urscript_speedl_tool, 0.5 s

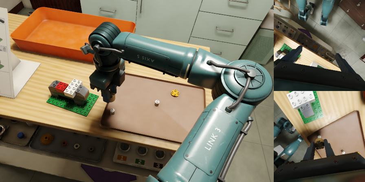R -52 484 374, 1 100 0, 44 0 90, 30. L -368 372 208, 0 100 0, -98 0 -19, 110. Base. Camera 589, 5 78 63, 100 -7 0

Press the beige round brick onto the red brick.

speedl(in_tool([0.221, -0.022, -0.042, -0.01, 0.00, -0.13]), a=5) # right
rq_move(255) # right
speedl(in_tool([0.000, 0.000, 0.000, 0.00, 0.00, 0.00]), a=5) # left
rq_move(0) # left
set_base([0.000, 0.000, 0.000])
